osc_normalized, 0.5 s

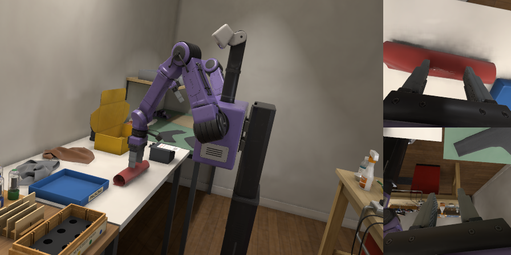R 381 -513 298, -65 -4 -75, 22 -96 -14, 40. L 385 109 74, 0 0 -100, 2 100 0, 65. Base. Camera -79 1309 554, 19 -96 -22, -96 -23 17

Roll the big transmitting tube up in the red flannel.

[0.000, 0.000, 0.000, 0.000, 0.000, 0.000, 0.15, -0.004, 0.005, -0.025, 0.000, 0.000, 0.000, -0.38, 0.000, 0.000, 0.000]
